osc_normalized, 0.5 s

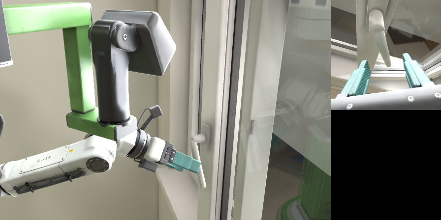R 414 484 1117, 61 61 -51, 79 -45 41, 63. Camera 738 -147 1524, -49 80 -35, 85 52 0

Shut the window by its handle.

[0.169, 0.103, -0.201, 0.173, -0.120, 0.090, 0.51]
